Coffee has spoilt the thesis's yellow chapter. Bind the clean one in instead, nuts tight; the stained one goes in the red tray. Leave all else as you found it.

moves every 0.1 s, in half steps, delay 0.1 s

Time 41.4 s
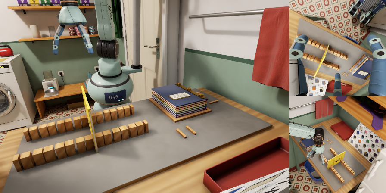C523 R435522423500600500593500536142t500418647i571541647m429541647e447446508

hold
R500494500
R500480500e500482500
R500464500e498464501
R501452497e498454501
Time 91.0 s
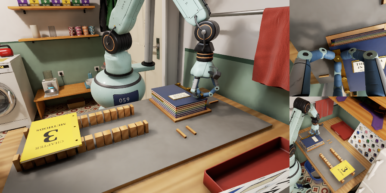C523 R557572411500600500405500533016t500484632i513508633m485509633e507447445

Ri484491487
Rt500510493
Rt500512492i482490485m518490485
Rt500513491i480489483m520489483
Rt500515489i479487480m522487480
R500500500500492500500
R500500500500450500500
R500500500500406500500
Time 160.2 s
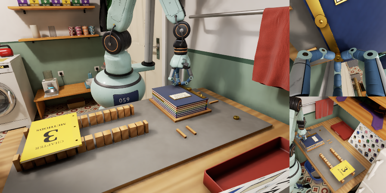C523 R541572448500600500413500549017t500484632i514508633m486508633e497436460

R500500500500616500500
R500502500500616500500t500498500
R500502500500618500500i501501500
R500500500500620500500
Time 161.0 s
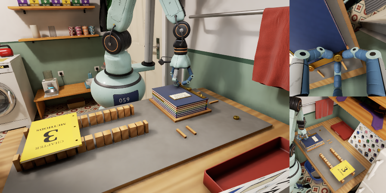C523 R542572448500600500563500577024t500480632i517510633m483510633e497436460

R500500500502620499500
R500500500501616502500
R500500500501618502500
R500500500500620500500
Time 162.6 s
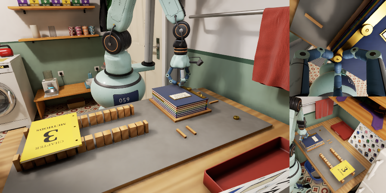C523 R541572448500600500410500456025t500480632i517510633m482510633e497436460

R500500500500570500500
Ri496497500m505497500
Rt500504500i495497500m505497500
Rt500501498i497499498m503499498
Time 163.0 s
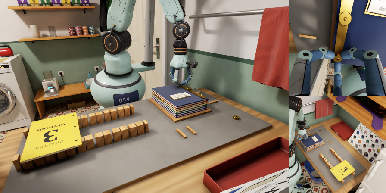C523 R541572448500600500400500497016t500484634i514508634m486508634e497436460

Rt500504496i493496495m507496495
R500502500t500507494i489494491m511494491
Rt500508494i489494491m511493491
R500500500498492501500t500507495i489494492
R500498500498452501500t500507496
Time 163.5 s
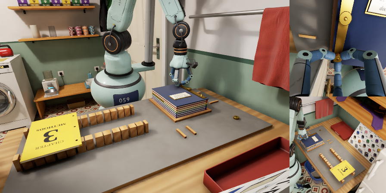C523 R541572448500600500400500496014t500485632i513507632m487507632e497436460

R500498500500406500500
R500498500502386499500
R500498500500384500500
R500500500500382500500
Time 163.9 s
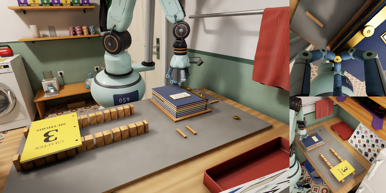C523 R541572448500600500425500434014t500485632i513507632m486507632e497436460

R500500500500380500500
R500498500500382500500
R500500500500380500500
R500500500500380500500
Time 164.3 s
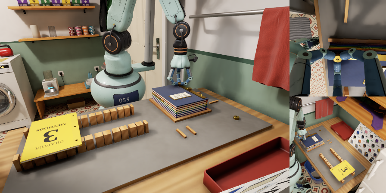C523 R541572448500600500505500400014t500485632i513507632m486507632e497436460

R500498500500382500500
R500500500500380500500
R500500500500380500500
R500500500500382500500
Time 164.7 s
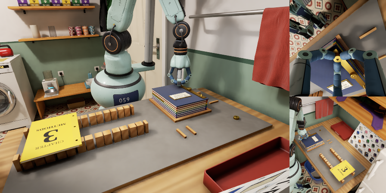C523 R541572448500600500581500441014t500485632i513507632m486507632e497436460

R499500498500380500500
R501500497500382500500
R502500499500382500500
R502500499500380500500
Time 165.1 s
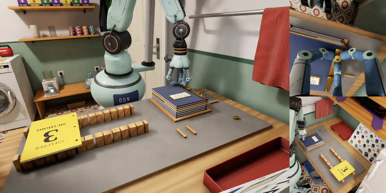C523 R541572448500600500596500526014t500485632i513507632m486507632e497436460

R502500499500384500500
R502500499500384500500
R502500499500380500500
R502500499500382500500
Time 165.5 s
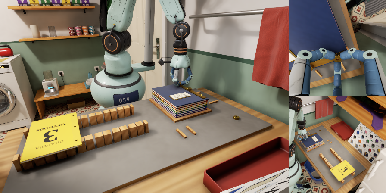C523 R541572448500600500541500591014t500485632i513507632m486507632e497436460

R502500499500382500500
R502500499500382500500
R502500499499380498500i490493492m511495493
R502500499499382498500
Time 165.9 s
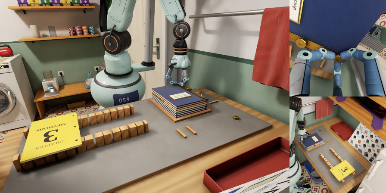C523 R541572448499600500455500589014t500485632i513507632m487507632e497436460

R502500499500388500500
R502500499500430500500
R502500499500476500500
hold
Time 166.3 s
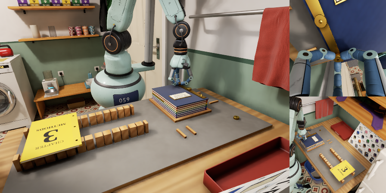C523 R541572448500600500410500544014t500485632i513507632m487508632e497436460

hold
Rt500505497i492494494m508496495
R500500500500500500500t500502499i497498498m503498498
R500498500500506500500t500499500i501500500m499500500
R500498500500544500500t500497500i503502500m497501500
R500500500500586500500t500496500i503502500m497502500
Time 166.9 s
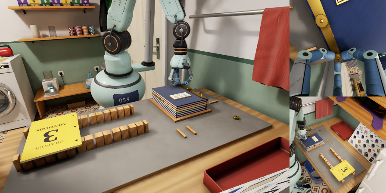C523 R541572448500600500410500544016t500484632i514507632m486508632e497436460

R500500500500608500500
R500500500500612500500
R500500500500610500500t500499500i501501500
R500500500500612500500
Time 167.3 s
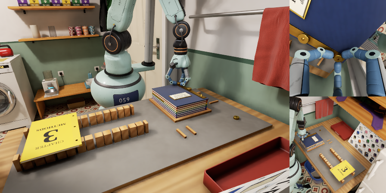C523 R541572448500600500462500593023t500481632i517509632m483510632e497436460

R500500500501614502500
R500500500501612502500m499500500
R500500500500610500500
R500500500500610500500
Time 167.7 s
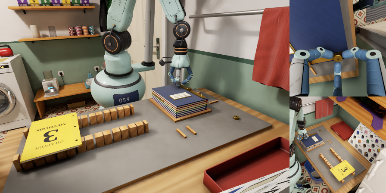C523 R541572448500600500544500590024t500480632i517510632m483510632e497436460

R500500500500612500500
R500500500500610500500
R500500500500610500500
R500500500500612500500t500505500i496498500m504498500
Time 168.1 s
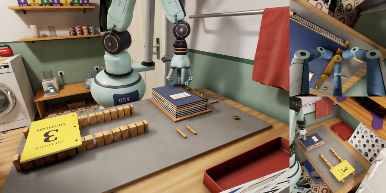C523 R541572448500600500596500528024t500480632i517510632m482510632e497436460

R500500500502612499500
R500500500502604499500i496498500m504498500
R500500500500562500500t500498500i496498500m504498500
R500502500500510500500i500501500m504498500
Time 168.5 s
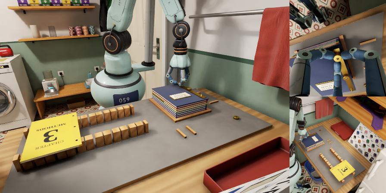C523 R541572448500600501586500449018t500484633i515508633m485508632e497436460

R500502500500452500500t500501499i498499498m502499498
R500500500500412500500t500506497i494496495m506497495
R501500502500396500500t500509496i490494493m509495493
R501500502500390500500t500509495i488493492m511495492
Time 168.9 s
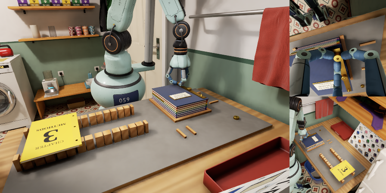C523 R541572447500600500596500472016t500483632i514509632m487507632e497436460

R500500500500392500500
R500500500500392500500t500507496
R500498500500390500500
R500498500500390500500
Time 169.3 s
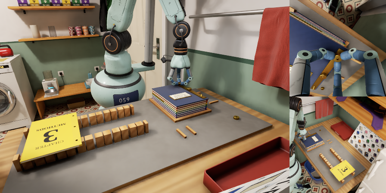C523 R541572448500600501586500551015t500485632i513508632m487507631e497436460

R500500500499390498500
R500500500499392498500
R500500500498392501500
R500500500498390501500
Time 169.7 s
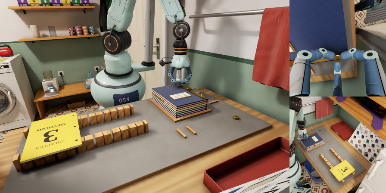C523 R541572448500600500521500598015t500485632i513508632m487507632e497436460

R499500498500390500500
R499500498500392500500
R500500500500392500500
R500500500500400500500
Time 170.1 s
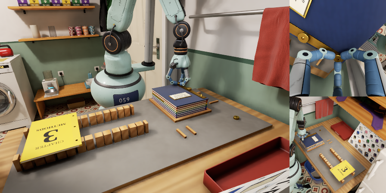C523 R541572448500600500442500581014t500485632i513508632m487507631e497436460

R500500500500436500500
R500500500500478500500
Rt500506497i490496494m508495495
Rt500504497i492497495m507496496
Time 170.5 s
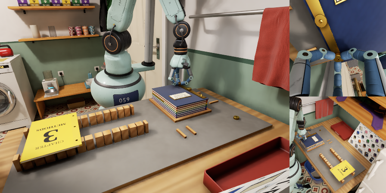C523 R541572448500600499411500545014t500485632i513508632m487507631e497436460

R500498500
R500496500
R500492500
R500490500
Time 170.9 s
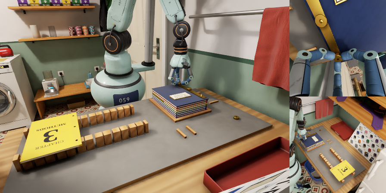C523 R541572448500600499411500545015t500484631i513509632m487507632e497436460

R500490500
hold
hold
hold
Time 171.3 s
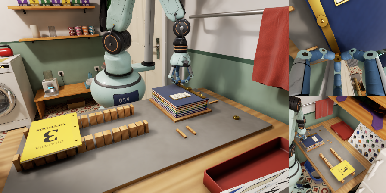C523 R541570448500600499411500545015t500484631i513509632m487507632e495435461

R504482494
R507470484500508500500
R512476470500542500500
R521490455500578500500
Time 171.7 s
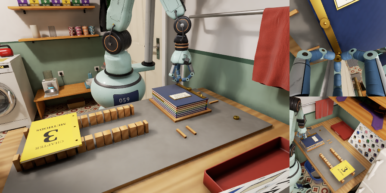C523 R542567446500600499412500547015t500484631i513509632m487507632e493434462

R529496441500598500500t500505497i492495495m508497495
R532500434500606500500t500506497i491495494m509496495
R531500432500604500500t500507496i489494493m510496494
R533500431500606500500m511495493
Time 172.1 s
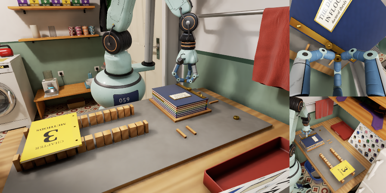C523 R547565434500600500461500592015t500485631i513509632m487507632e496436458

R531500432498604501500i489494492
R533500431498604501500
R531500432500604500500
R533500431500606500500
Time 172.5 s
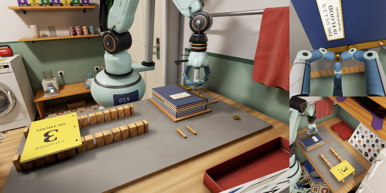C523 R554565419499600500538500593014t500485631i513509632m487507632e502441451

R533500431498604501500
R531500432498604501500
R531500432497606499500
R531502432497606499500
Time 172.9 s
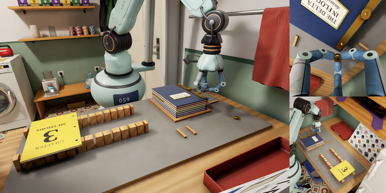C523 R561565404499600501593501538014t500485631i513509632m487507632e507448443

R532502434500606500500
R531508436500600500500
R527526444497588499500
R520548458497566499500
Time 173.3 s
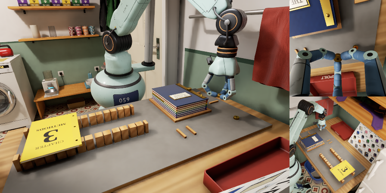C523 R568566389499600501592501461014t500485631i513509632m487507632e512456436

R509570475499536498500
R505582490499512498500
R502572499
R501548502
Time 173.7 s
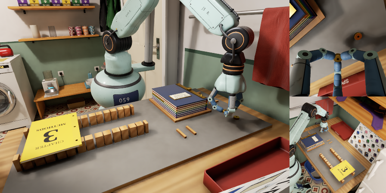C523 R570580383500600501575501434014t500485631i513509632m487507632e518466429

R498524501t500506497i490496494m509496495
Rt500504498i492496495m507497496
hold
hold
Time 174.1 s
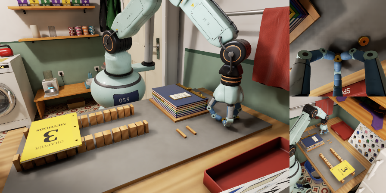C523 R570586383500600500575500434015t500485631i513509632m487507632e520469428

R501502502
R500504500
R500508500
R500508500
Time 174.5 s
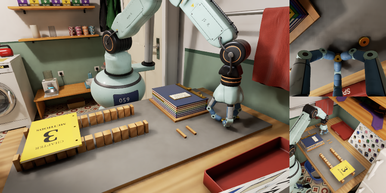C523 R570587383500600500576500434015t500485632i513509632m487507632e520469428

R500508500
R500508500
R500506500
R500500500t500506497i490496494m509496495
hold
